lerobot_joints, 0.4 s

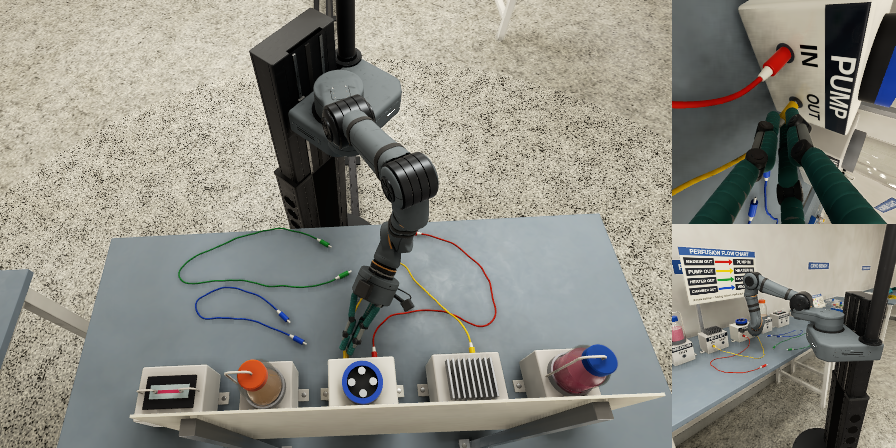R joints 39 -15 63 128 -152 74 -149, 472 -443 55, 18 -81 -56, 81 -21 55, 10. Torso joints 935. Base. Camera 668 -635 1122, -37 35 -86, 74 67 -5
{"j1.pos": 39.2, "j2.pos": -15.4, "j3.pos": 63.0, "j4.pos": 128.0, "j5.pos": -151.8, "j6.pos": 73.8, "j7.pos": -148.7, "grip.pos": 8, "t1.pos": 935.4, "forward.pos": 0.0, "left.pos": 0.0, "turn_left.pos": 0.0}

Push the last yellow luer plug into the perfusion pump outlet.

{"j1.pos": 39.7, "j2.pos": -14.8, "j3.pos": 63.9, "j4.pos": 124.6, "j5.pos": -152.3, "j6.pos": 73.2, "j7.pos": -150.2, "grip.pos": 0, "t1.pos": 935.4, "forward.pos": 0.0, "left.pos": 0.0, "turn_left.pos": 0.0}
